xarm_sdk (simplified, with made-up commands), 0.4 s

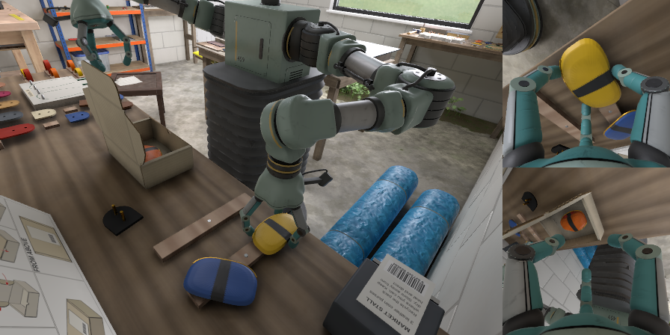R 524 -108 1031, 2 37 -93, -80 -55 -23, 73, tips 0 -44 147, 39 22 147, -39 23 147. L 458 451 822, 0 0 -100, 1 100 0, 81, tips 0 51 147, 41 -24 147, -41 -24 147. Base. Camera 768 664 1242, -59 -55 -59, -71 70 6
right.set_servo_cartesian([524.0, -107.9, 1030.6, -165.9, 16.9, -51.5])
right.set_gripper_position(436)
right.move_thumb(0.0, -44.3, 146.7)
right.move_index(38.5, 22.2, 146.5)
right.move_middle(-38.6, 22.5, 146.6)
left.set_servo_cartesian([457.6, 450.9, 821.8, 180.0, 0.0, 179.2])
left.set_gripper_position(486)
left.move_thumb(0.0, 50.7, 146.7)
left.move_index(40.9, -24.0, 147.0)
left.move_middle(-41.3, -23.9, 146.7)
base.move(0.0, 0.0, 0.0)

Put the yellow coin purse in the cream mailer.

right.set_servo_cartesian([524.0, -108.0, 1030.5, -165.8, 17.0, -51.5])
right.set_gripper_position(437)
right.move_thumb(0.0, -44.5, 146.1)
right.move_index(38.3, 22.6, 146.2)
right.move_middle(-38.5, 22.4, 147.2)
left.set_servo_cartesian([457.8, 449.7, 821.1, 180.0, 0.0, 179.2])
left.set_gripper_position(350)
left.move_thumb(0.0, 43.0, 145.9)
left.move_index(28.9, -16.5, 145.1)
left.move_middle(-29.5, -17.2, 145.5)
base.move(0.2, 0.1, 0.0)
